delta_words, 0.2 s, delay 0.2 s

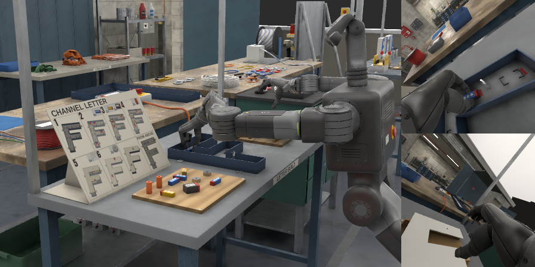R 289 407 2157, -42 77 48, -51 -64 58, 86, tips 15 -4 124, 21 98 125, 4 97 125, -12 98 122, -28 98 106. L -37 560 1897, 0 100 3, 91 1 -41, 3, tips 14 -34 124, 16 -59 125, 6 -45 63, -10 -42 56, -22 -42 51. Base. Camera 566, 0 25 97, 100 -1 0

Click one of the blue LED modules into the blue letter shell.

R right 2 up 1 near 1 open 1t500500500i500500500m500500500r500500500l500500500 L right 2 down 20 near 1 tipaway 0 close 3t506465483i507531484m500500500r500500500l500500500 B500500500
